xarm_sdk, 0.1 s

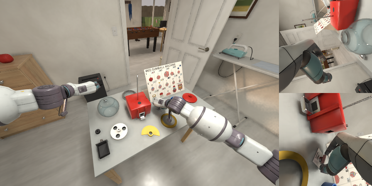R 753 -178 773, 51 -30 -81, 55 84 3, 22, tips 22 28 153, 22 87 154, 9 54 92. L 719 326 1004, 84 32 -44, -37 93 -2, 34, tips 21 -21 153, 22 -95 155, 9 -54 93. Base. Head 0 41. Camera 227 0 1379, 75 0 -66, 0 -100 0
right.set_servo_cartesian([753.5, -177.9, 772.6, 177.7, 36.0, 145.4])
right.set_gripper_position(160)
right.move_thumb(21.8, 27.7, 152.9)
right.move_index(22.4, 86.8, 154.0)
right.move_middle(8.7, 54.4, 92.4)
left.set_servo_cartesian([719.4, 326.2, 1003.8, -177.6, 63.9, -156.3])
left.set_gripper_position(241)
left.move_thumb(21.5, -20.8, 153.2)
left.move_index(21.5, -95.3, 154.7)
left.move_middle(8.6, -54.5, 92.5)
base.move(0.0, 0.0, 0.0)
head.move(0.1, 41.4)

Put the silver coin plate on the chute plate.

right.set_servo_cartesian([753.5, -177.8, 772.9, 177.7, 36.0, 145.4])
right.set_gripper_position(35)
right.move_thumb(24.8, 58.7, 143.9)
right.move_index(27.4, 57.8, 145.0)
right.move_middle(8.6, 53.3, 89.3)
left.set_gripper_position(243)
left.move_thumb(21.8, -20.6, 153.2)
left.move_index(21.5, -94.8, 154.7)
left.move_middle(8.5, -54.2, 92.5)
base.move(0.1, 0.0, 0.0)
head.move(0.2, 41.4)
